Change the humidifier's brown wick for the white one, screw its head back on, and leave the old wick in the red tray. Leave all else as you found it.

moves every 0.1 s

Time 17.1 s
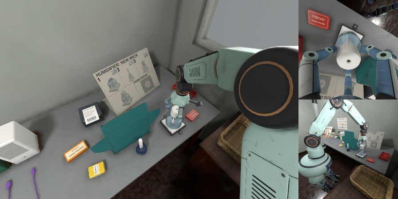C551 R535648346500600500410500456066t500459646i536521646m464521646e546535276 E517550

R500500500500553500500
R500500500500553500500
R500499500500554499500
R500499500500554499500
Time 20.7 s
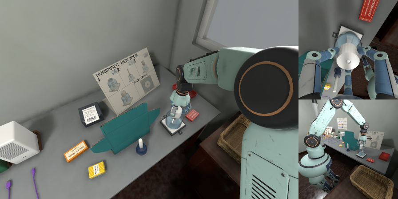C551 R535648346500600500548500412052t500466646i528517646m469517646e546535276 E517550

R500500500500468500500t500531486i463478477m539479477
R500500500500457500500t500531486i464478477
R500500500500451501500
R500500500500448501500
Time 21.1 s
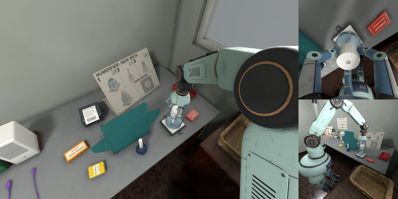C551 R535648346500600500589500455050t500467646i527516646m470517646e546535276 E517550

R500500500500447500500
R500499500500447500500
R500499500500447501500
R501500500500447501500
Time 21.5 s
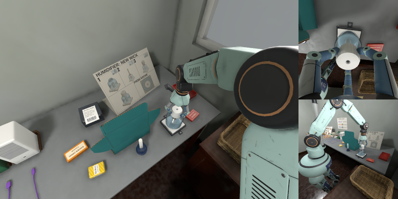C551 R534648346500600500595500532050t500467646i527516646m470517646e546535276 E517550

R501500500500447500500
R500500500500447500500
R500500500500447500500
R501500500500448501500
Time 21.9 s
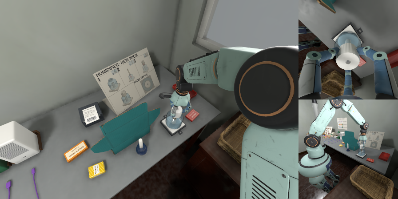C551 R534648346500600500543500590050t500467646i528516646m470517646e546535276 E517550

R501500500500447501500
R500500500500447500500
R500500500500447500500
R500500501500447500500
